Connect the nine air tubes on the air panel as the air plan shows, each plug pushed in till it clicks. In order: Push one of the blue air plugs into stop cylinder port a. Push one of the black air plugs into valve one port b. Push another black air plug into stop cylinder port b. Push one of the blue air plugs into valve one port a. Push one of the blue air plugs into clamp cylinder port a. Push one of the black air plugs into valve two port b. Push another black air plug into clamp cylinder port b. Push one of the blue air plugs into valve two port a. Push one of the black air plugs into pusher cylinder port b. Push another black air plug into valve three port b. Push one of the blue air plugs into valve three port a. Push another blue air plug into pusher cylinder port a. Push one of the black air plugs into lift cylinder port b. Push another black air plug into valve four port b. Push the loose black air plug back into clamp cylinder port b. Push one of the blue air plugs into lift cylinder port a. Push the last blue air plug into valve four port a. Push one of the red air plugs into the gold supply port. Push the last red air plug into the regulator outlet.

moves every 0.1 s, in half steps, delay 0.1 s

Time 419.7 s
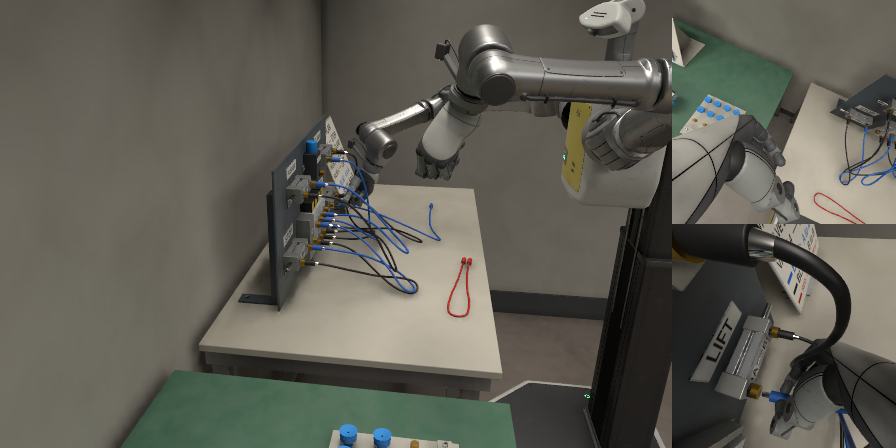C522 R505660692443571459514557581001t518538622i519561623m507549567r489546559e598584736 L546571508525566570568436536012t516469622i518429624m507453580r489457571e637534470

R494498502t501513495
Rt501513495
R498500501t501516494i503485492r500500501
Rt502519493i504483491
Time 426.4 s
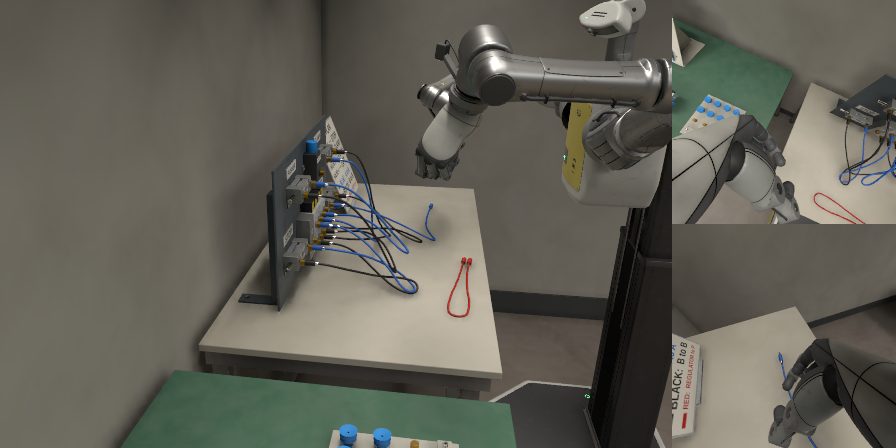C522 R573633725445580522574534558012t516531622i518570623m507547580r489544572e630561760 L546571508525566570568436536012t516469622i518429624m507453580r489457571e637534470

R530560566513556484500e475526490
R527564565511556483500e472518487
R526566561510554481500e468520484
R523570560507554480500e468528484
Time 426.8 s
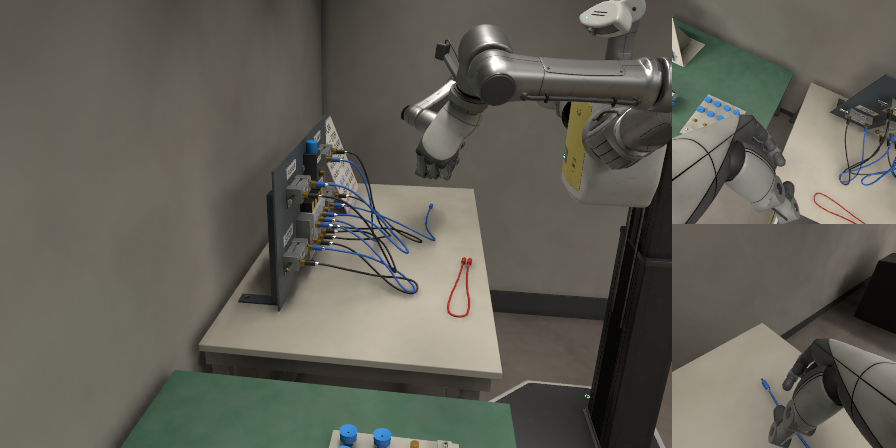C522 R579647740470583547594520526012t516531622i518570623m507547580r489544572e625566758 L546571508525567570568436536012t516469622i518429624m507453580r489457571e637534470

R520572557505554481500
R518576551504552481500
R517582545502548482500
R513572534499538487500
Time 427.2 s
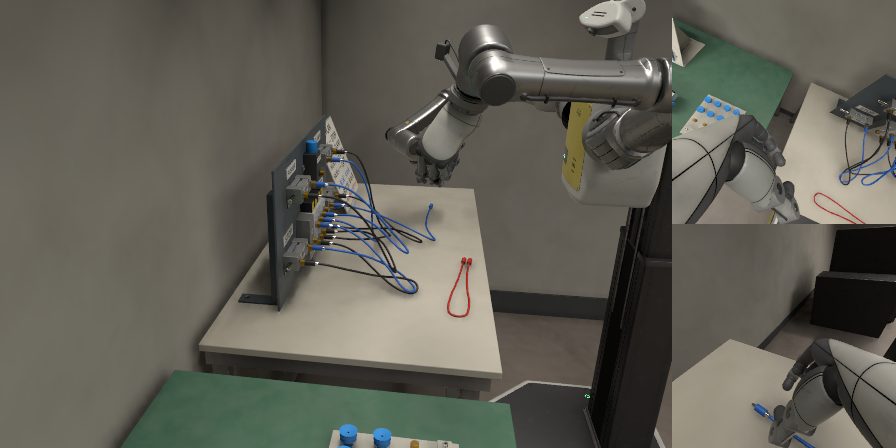C522 R584663751502584555599505489012t516531622i518570623m507547580r489544572e619577755 L546571508525567570568436536012t516469622i518429624m507453580r489457571e637534470

R509562522499528492500
R505544513500518496500
R505526507501510497500
R503510503
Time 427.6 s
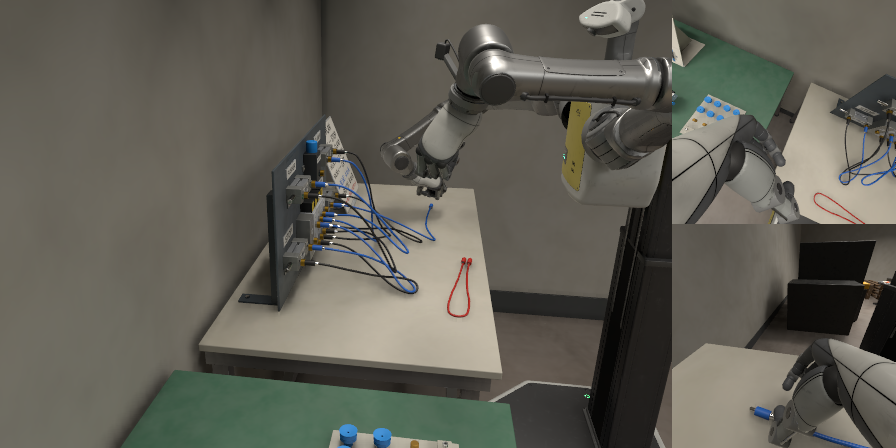C522 R586673754515583554596500473012t516531622i518570623m507547580r489544572e617585752 L546571508525567570568436536012t516469622i518429624m507453580r489457571e637534470

hold
hold
hold
hold
hold
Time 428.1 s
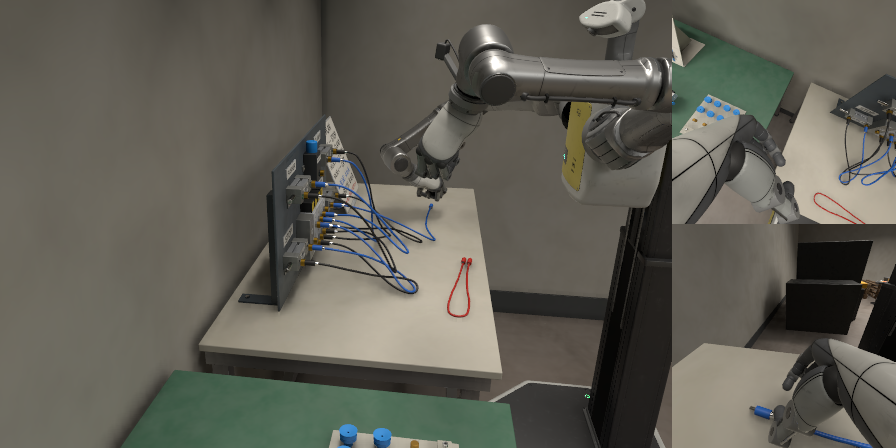C522 R586673754515583554596500474012t516531622i518570623m507547580r489544572e617586752 L546571508525566570568436536012t516469622i518429624m507453580r489457571e637534470

R500500500
hold
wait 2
R505510509
R508522521
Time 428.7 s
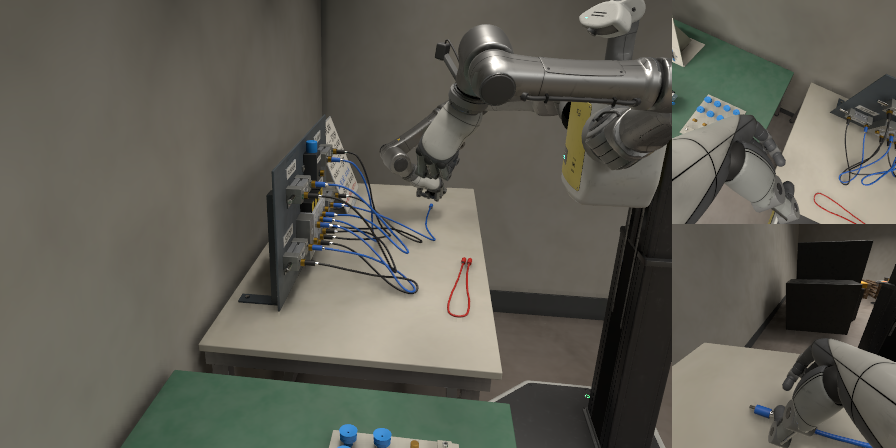C522 R585674754515583554596500473012t516531622i518570623m507547580r489544572e617586752 L546571508525566570568436536012t516469622i518429624m507453580r489457571e637534470

R512534530500502500500
R510540532
R509536524498502501500
R506530517
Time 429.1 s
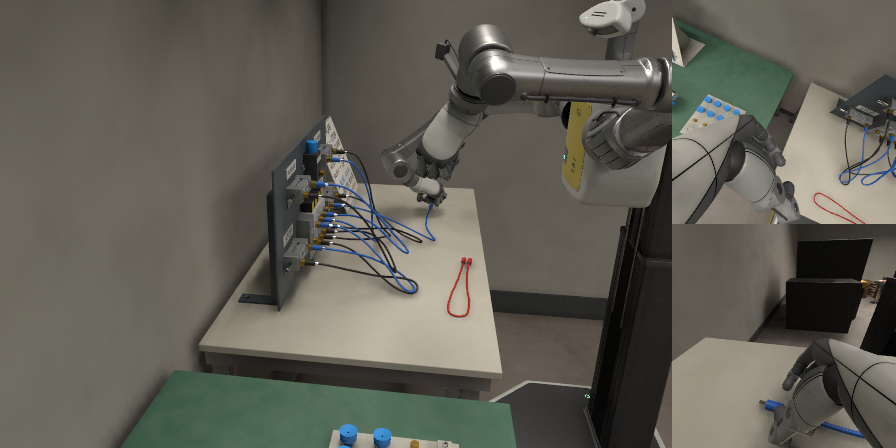C522 R587682760516583553596499472012t516531622i518570623m507547580r489544572e617591752 L546571508525567570568436536012t516469622i518429624m507453580r489457571e637534470

R503524507501500502500
R503520503
R503516503
R503512503
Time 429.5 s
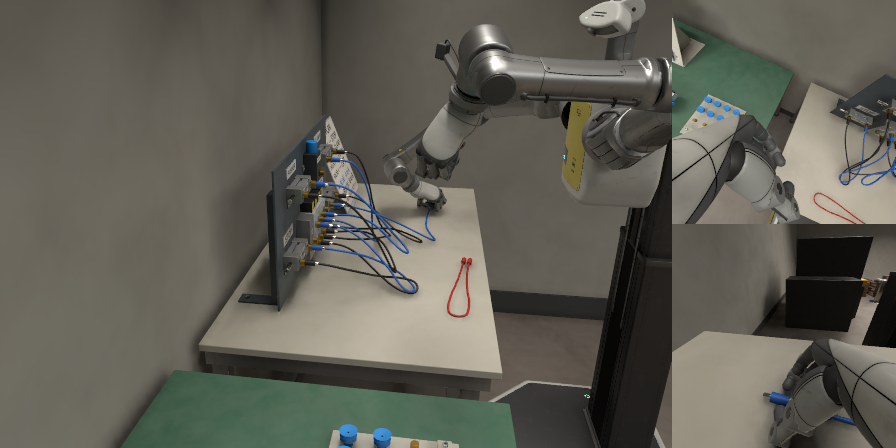C522 R588686761516583554596500472012t516531622i518570623m507547580r489544572e617594750 L546571508525566570568436536012t516469622i518429624m507453580r489457571e637534470

R503508501
Ri500501501
Rt500503501i500498501
Ri500496501
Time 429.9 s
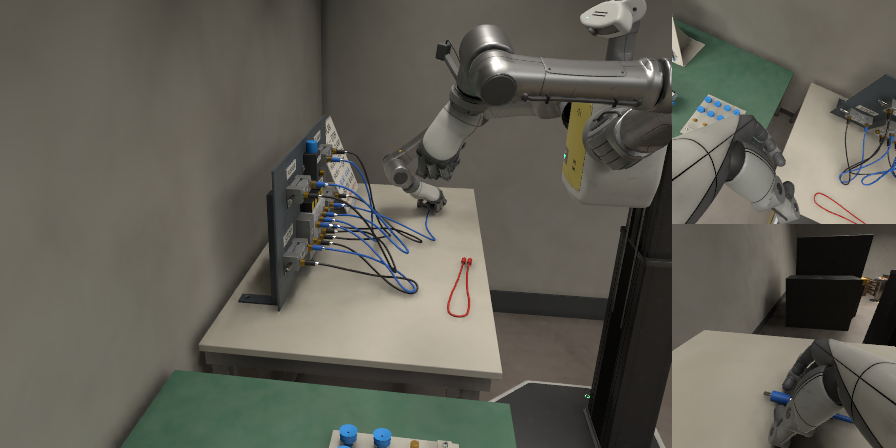C522 R588686761516583554596500472010t517532622i518569623m507547580r489544572e617594750 L546572508525566570568436536012t516469622i518429624m507453580r489457571e637534470

Rt500504501
Rt500504501i500496501
Rt500504501i500496501
Rt500504501i500496501
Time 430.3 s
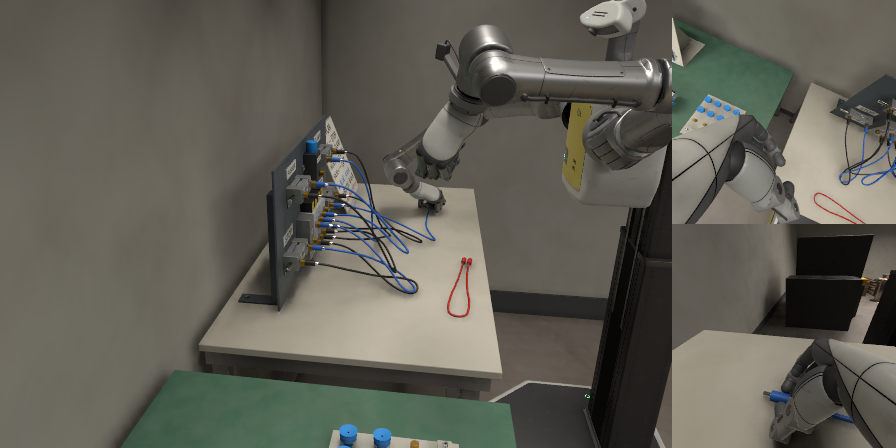C522 R588687761515583554596500472004t517536622i519565623m507547580r489544572e617594750 L546572508525566570568436536012t516469622i518429624m507453580r489457571e637534470

Rt501504500i501496500
Rt500502499i500498499r500500499
Rt500505498i501495497m500500498r500500497
Rt500509497i501492496m500500496
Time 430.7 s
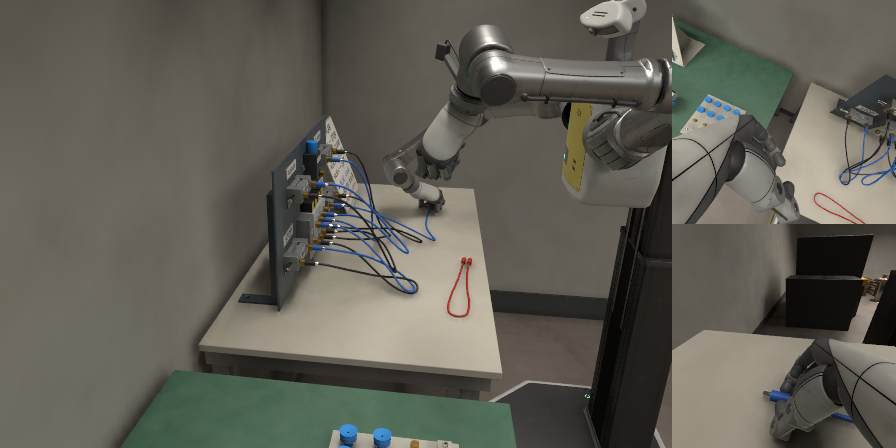C522 R588687761515583554596500472002t517537621i519563623m507547580r489544571e617594750 L546571508525566570568436536012t516469622i518429624m507453580r489457571e637534470

Rt500509498r500500497
Rt500508498m500500497r500500497
Rt500508498m500500497r500500497
hold
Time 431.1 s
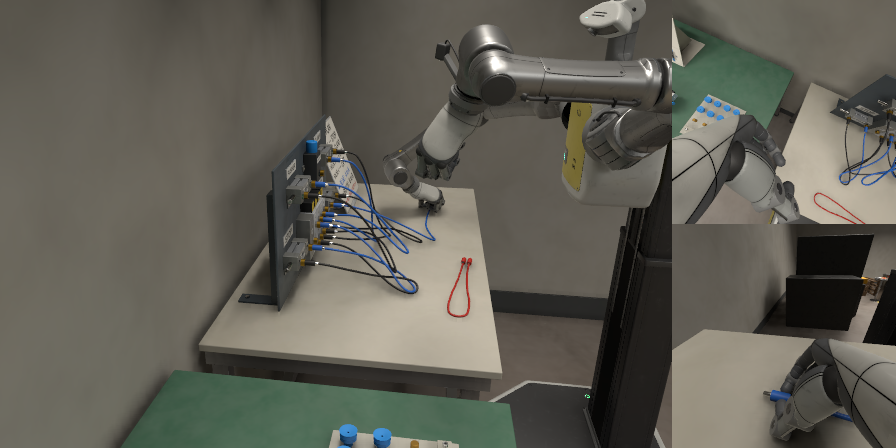C522 R587687761515583554596501472001t518537621i519562623m507548574r489544566e617594750 L546571508525566570568436536012t516469622i518429624m507453580r489457571e637534470

Rt500508498m500500497r500501497
Rt501515495i503486493m500500497r500501497
R504502500t503524490i505478487m500500497
R506494500t503527488i505476484m500500497r500501497
R508486499500498500500t503527488m500501497
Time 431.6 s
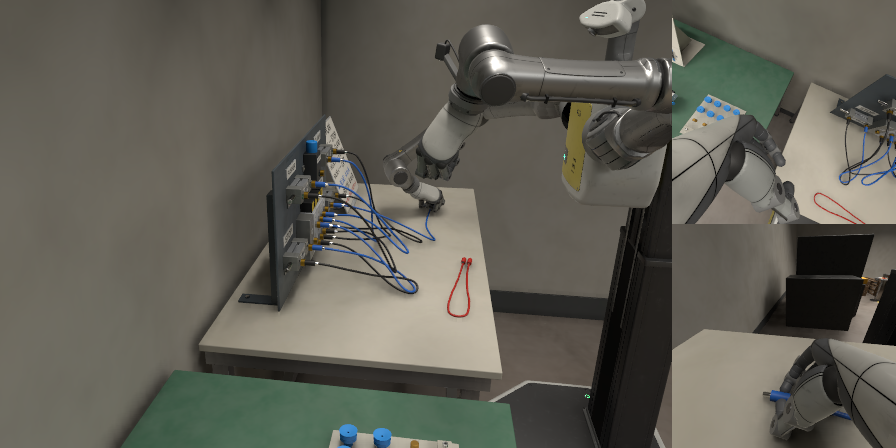C522 R588686761515583554596500472000t518539621i519561622m507548570r489545562e617594751 L546571508525566570568436536012t516469622i518429624m507453580r489457571e637534470

R508472499500496500500t503525489i505478486r500501498
R510458494500492500500t502519492i504482490m500501498r500501498
R512446487499488503500t501513495i502487494m500501497r500501498
R514432482499482503500t501513496i502488495m500500498r500501499
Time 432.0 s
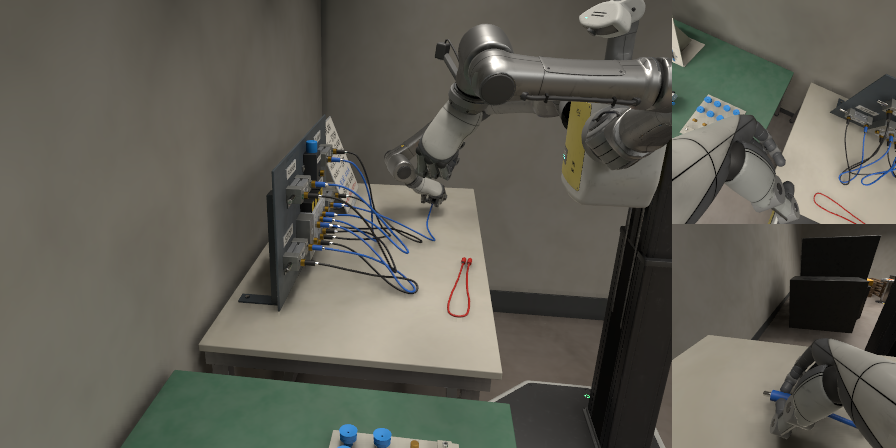C522 R589679760511583554597501478000t518539621i519562623m507549567r489546560e620587754 L546571508525566570568436536012t516469622i518429624m507453580r489457571e637534470

R513420472500476504500t501516494i503485492
R510412460500472506500t502519492i504482489m500500501
R503412447498470507500t502521490i504479487
R496414435498466507500t502524488i505477485e498442501 Le491506499
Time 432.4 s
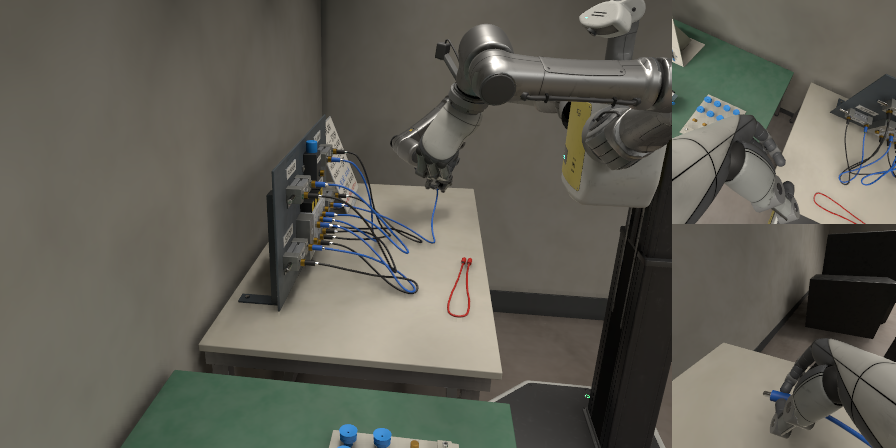C522 R590661752496584555600506498000t518539621i519562623m507549567r489547560e625574758 L546571508525566570568436536012t516469622i518429624m507453580r489457571e637534470

R486422426498466507500t503526487i506475483e478440487
R479432418498466507500t503526487e464446478
R470442411497466508500t503527487e451448467
R463452409497466508500t503527487e441458458
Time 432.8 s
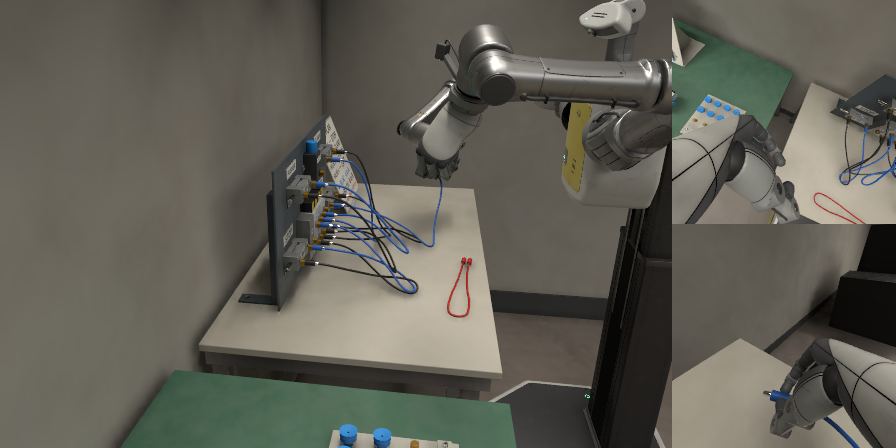C522 R585647735477583550596513523000t518539621i519561623m507549567r489547560e619562755 L546571508525566570568436536012t516469622i518429624m507453580r489457571e637534470

R458462409496466506500t503527487e436462452
R454470408494464507500t503527487e437466447
R448478409494464507500t503527487e439476447
R444484410492464507500t503525488i505477485e442488445
